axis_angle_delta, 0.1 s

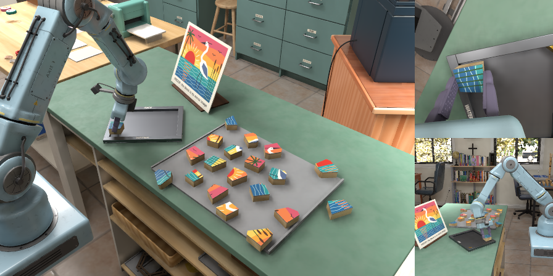R 475 174 50, -24 25 -94, 71 71 0, 41. Base. Camera -91 -781 754, 58 56 -59, 69 -73 -1

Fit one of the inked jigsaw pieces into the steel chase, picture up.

position: 0.0 0.0 -0.8; gripper: 3.3
base: 0.0 0.0 0.0
